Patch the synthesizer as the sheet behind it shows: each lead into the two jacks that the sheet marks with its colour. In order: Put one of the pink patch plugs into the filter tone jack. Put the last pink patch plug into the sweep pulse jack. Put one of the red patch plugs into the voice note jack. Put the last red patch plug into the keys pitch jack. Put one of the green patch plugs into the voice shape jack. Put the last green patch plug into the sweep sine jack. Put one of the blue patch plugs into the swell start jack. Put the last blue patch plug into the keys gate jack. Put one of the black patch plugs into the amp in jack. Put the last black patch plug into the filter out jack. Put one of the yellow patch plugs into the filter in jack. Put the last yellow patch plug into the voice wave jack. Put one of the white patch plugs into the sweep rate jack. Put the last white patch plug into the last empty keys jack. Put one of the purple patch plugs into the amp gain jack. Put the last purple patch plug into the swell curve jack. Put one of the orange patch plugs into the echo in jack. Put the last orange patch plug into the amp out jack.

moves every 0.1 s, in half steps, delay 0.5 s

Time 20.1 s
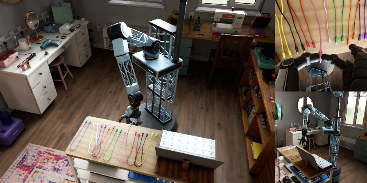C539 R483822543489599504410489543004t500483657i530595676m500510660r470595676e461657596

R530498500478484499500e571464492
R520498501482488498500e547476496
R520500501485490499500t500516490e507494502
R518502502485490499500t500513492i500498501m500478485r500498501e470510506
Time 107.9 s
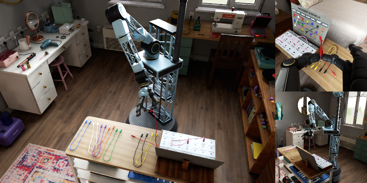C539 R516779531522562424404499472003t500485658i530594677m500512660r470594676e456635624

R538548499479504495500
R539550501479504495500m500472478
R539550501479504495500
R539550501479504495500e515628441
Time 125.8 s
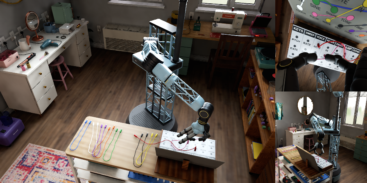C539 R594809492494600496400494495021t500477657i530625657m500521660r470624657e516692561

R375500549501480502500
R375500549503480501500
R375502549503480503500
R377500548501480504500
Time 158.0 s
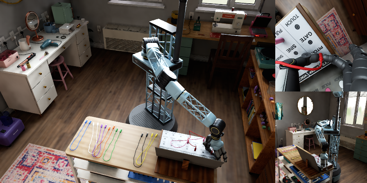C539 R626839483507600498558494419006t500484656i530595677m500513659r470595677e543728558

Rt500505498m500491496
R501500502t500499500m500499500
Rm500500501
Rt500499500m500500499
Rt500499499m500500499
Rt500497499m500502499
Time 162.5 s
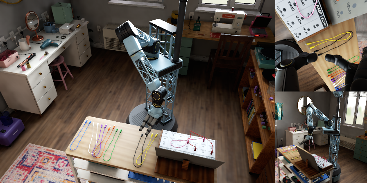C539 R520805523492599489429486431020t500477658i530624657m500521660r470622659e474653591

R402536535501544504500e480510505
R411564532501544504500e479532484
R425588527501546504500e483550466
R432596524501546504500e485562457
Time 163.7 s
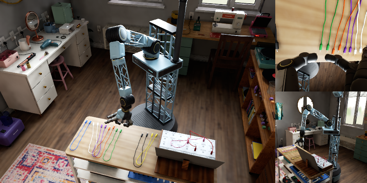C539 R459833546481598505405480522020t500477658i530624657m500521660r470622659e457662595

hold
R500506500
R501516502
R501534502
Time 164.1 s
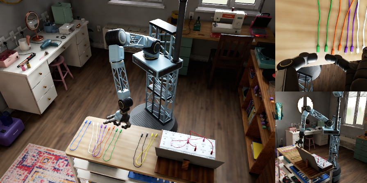C539 R457837547480598506406479528020t500477658i530624657m500521660r470622659e457665593

R500546500
R498548501
R498542501
R501532502
R503522501
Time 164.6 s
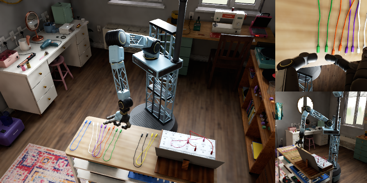C539 R457838547480598506406479528020t500477658i530624657m500521660r470622659e456667592

R500514500
R498508501
hold
hold
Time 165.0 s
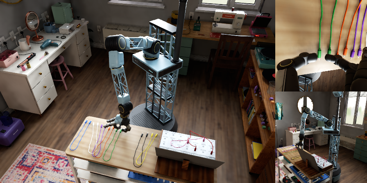C539 R457848547480598506406479528020t500477658i530624657m500521660r470622659e456674588

Rt500501500m500498500r500503498
Rt500504500m500495500
hold
Rt500504500m500495500
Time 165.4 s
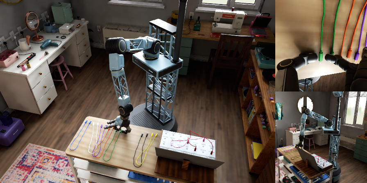C539 R457851547480598506406479528020t500478657i530624657m500521660r470622659e456677586

Rt500503500m500495500
Rt500503500m500495500
Rt500503500m500495500
Rt500504500m500495500
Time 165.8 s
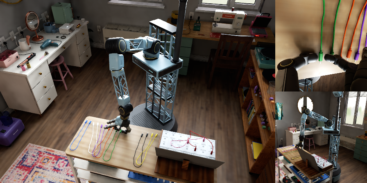C539 R457851547480598506406480528015t500479657i530624657m500518660r470624658e456677586

Rt500500499m500498499
Rt500501499i500496503m500495497r500496503
R500500500i500494505r500494505
R500492500t500504498i500493506m500494497r500494505
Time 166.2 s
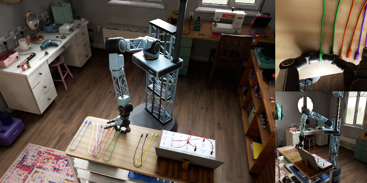C539 R457852547480598506406479528007t500483658i530624657m500512660r470624657e456677586

R500480500i500494505m500495498r500495504
R500460500i500494504r500495504e504466516
R501448502i500495503m500494497r500494504e504458522
R500454500t500505498i500495503m500493496r500494505e499464522
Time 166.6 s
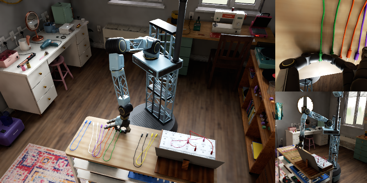C539 R457851547480598506406479528005t500483658i530621660m500511660r470621659e456677586

R500472500i500495503m500492496r500494504e497480514
R500488500t500506497i500495504m500491495r500494504e498490507
Ri500495503m500490495r500495503
Rt500507496i500495503m500489494r500495503
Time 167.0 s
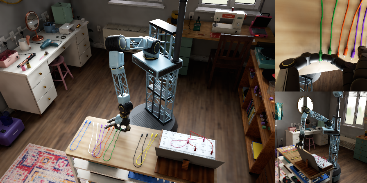C539 R457844547480598506406479528005t500483658i530613666m500511660r470615665e457671589

Ri500495503r500494503
R500498500t500508496m500488493
R500488500496500499500i500500501m500487493r500500501
R501474502492498501500t500509495i500502499m500486492r500503498
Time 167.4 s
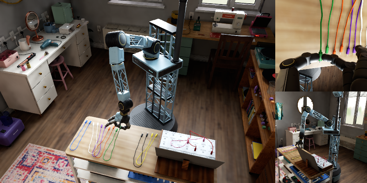C539 R457840547480598506406479528004t500483658i530608669m500511660r470608669e457668591

R501458502484496503500i500503498r500504498
R503446503478492504500t500510494m500485491
R505440502475492502500m500484490e567424514
R510452505479494501500e550442516
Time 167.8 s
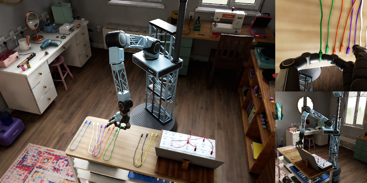C539 R457839547480598505406480528004t500483658i530604672m500511660r470603672e457667592

R518468502484494502500t500511493i500499500m500483489r500499501e510468522
R519478500484496502500e469486532
R518478498484496502500t500512493i500499501m500482489r500498501
R521478499484494502500i500499501m500481488r500499500
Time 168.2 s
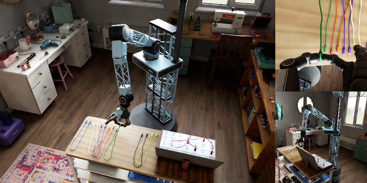C539 R457829547478597490405482527004t500483658i530607670m500511660r470607670e466653595

R525478498483494500500
R538484495479494501500t500513492i500497501m500480487r500498501
R561492493473490501500t500514491i500497501m500479486r500497502
R579496489467488501500e412568521
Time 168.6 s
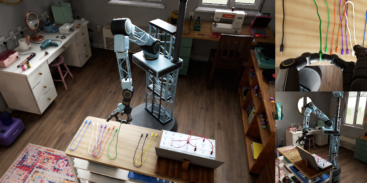C539 R461823547478595477405483525004t500483658i530606670m500511660r470606671e464649601

R591498487462488501500i500498501m500478485r500497502e413590506
R603500485457486498500
R612502481455484499500t500515490i500498502m500476484r500498501
R611502484454484497500
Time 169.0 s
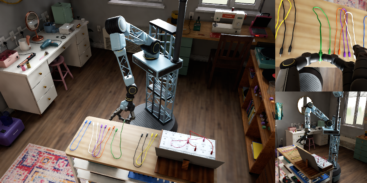C539 R470819546478590462404486522004t500484658i530603672m500511660r470604672e453652607

R609502484456484496500t500516489i500497502m500475483r500498500
R612502486456484497500t500517489i500497501m500475482r500498501
R613504483454484497500i500497501m500474482r500497501
R615506482453482498500
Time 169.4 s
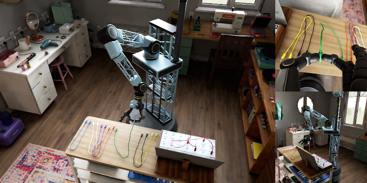C539 R488819542482577439402490517004t500484658i530601673m500511660r470602673e441666606

R619508483453480498500t500518488i500498501m500473481r500497501
R619510481452480496500
R614514480449480495500
R591526487454482495500i500498501r500498501e578616451
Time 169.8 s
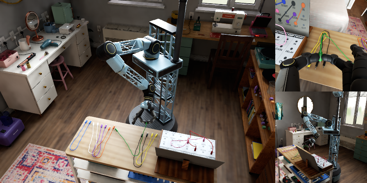C539 R515818537493552415400496506004t500484658i530598675m500511661r470599674e439699591

R557542494464486496500e564594466
R527552499478490497500
R508552499489496500500
R502542499
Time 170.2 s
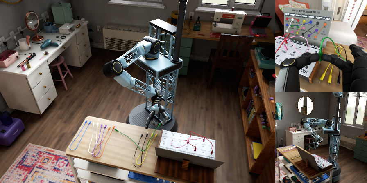C539 R540818532507519402400499492004t500484659i530596676m500511661r470596675e453726577

R500526500
R498514501
hold
hold
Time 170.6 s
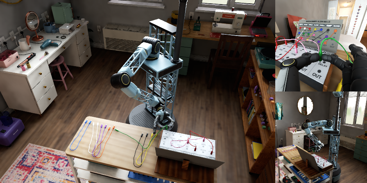C539 R548826531515502401401500485004t500484659i530595676m500511661r470595676e461740573

hold
hold
R499502504
R500508506497500499500
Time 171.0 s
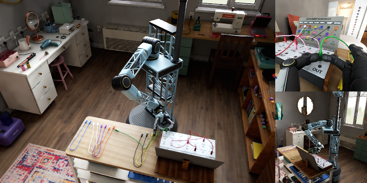C539 R548831531514501401401499486004t500484659i530595676m500511661r470594676e463746573

R498510507
R499510504
R500508500
R501506496
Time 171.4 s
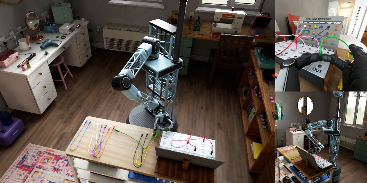C539 R548831532514501401401499486004t500484659i530595676m500511661r470594676e463746573

R500506494
R500506494
hold
R500502500
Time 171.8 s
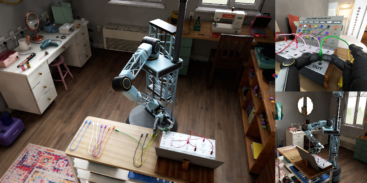C539 R548833532515500401401500485004t500484659i530595676m500511661r470594676e463748573

hold
R499504503
R499506503
R500508500
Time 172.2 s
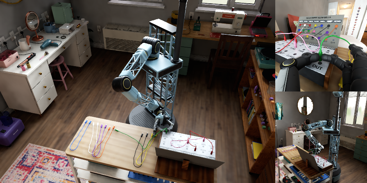C539 R548834531514500401401500486004t500484659i530595676m500511661r470594676e464749573

R500510500
R500508500
hold
hold
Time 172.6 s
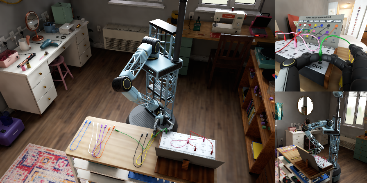C539 R548835531514500401401500486004t500484659i530595676m500511661r470594676e464749573

hold
hold
hold
R498502501
Rt500514491m500479487
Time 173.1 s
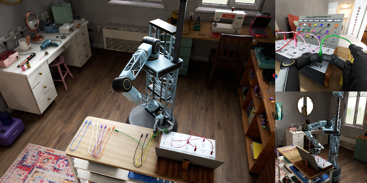C539 R548836531514500401401500486004t500484659i530595676m500511661r470594676e464750573

Rt500505497m500492496
Rt500499500m500500501
R500502500m500501500
Rt500499500
Rt500498500m500502500
Rt500496500m500504500
Rt500494500i500510495m500508500r500510495
Rt500494499i500519490m500508499r500519489
